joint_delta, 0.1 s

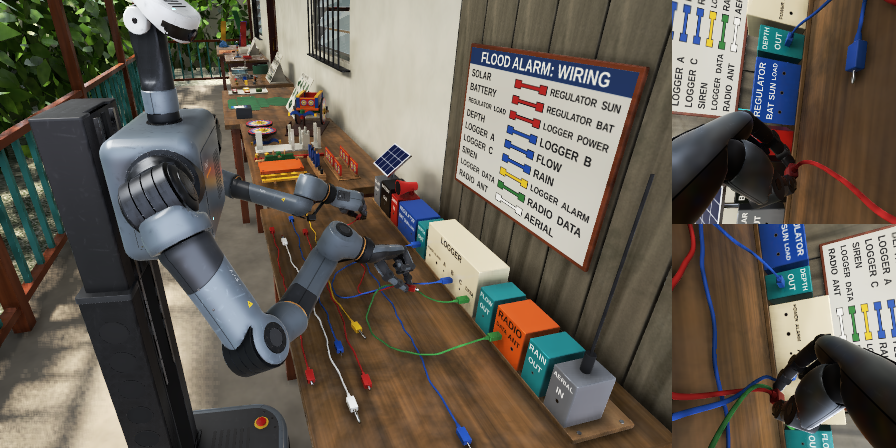R joints 25 25 -61 102 -25 -69 30, 566 -24 876, 52 -42 -74, 77 61 19, 2, tips 14 33 123, 24 58 125, 6 45 64, -14 43 57. L joints -17 50 -17 119 -18 -43 22, 512 381 877, 40 55 -73, -90 40 -19, 2, tips 15 -34 123, 25 -59 125, 6 -45 64, -14 -43 56. Torso joints 676. Base. Camera 289 -891 1499, 10 89 -45, 99 -12 -1

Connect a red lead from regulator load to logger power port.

R521511488509539563457498t504509498i499490497m500500500r500501499 L517541475513547551467499t504482494i498517493m500500500r500500500 B500500500
